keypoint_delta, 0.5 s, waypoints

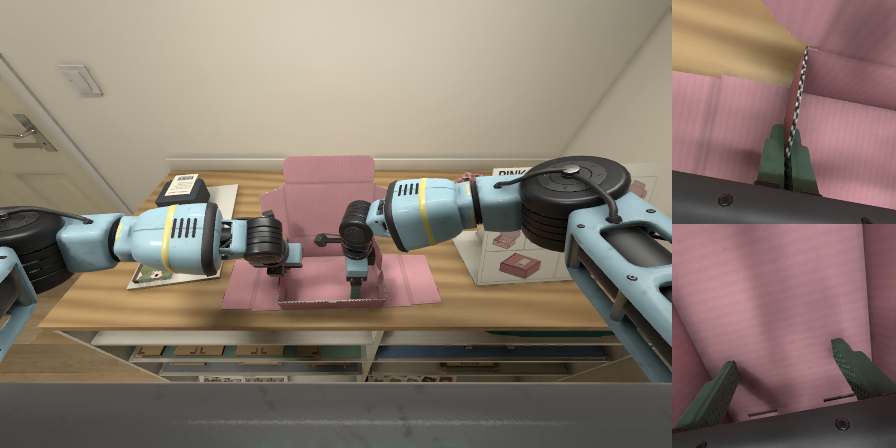R 47 554 340, 0 100 0, -1 0 100, 90. L -133 528 363, 0 93 38, 100 0 0, 3. Base. Head 0 46. Camera 569, 0 72 70, 100 0 0

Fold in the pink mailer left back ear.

R502513500499500495502500504 L499525503506506485497506485 B500500500
